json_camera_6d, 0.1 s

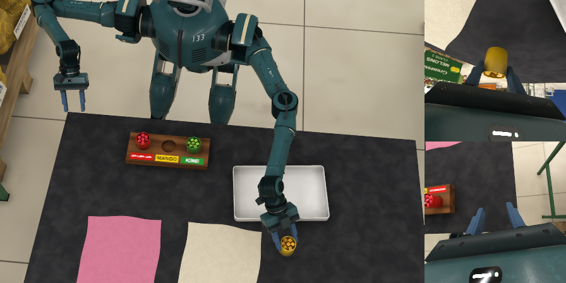R -483 -118 2003, 2 92 39, -100 3 -2, 48. L 237 321 1820, 28 88 38, 90 -38 23, 49. Base. Camera 1812, 1 -50 -87
{"right": {"position": [-0.483, -0.118, 2.003], "rotation": [0.031, 0.394, -0.919, -0.999, 0.029, -0.021], "gripper": 0.048}, "left": {"position": [0.237, 0.321, 1.820], "rotation": [-0.348, -0.276, 0.896, 0.896, -0.379, 0.231], "gripper": 0.049}, "base": [0.000, 0.000, 0.000]}

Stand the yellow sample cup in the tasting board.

{"right": {"position": [-0.483, -0.118, 2.003], "rotation": [0.031, 0.393, -0.919, -0.999, 0.030, -0.021], "gripper": 0.048}, "left": {"position": [0.226, 0.288, 1.784], "rotation": [-0.336, -0.281, 0.899, 0.904, -0.366, 0.223], "gripper": 0.043}, "base": [0.000, 0.000, 0.000]}
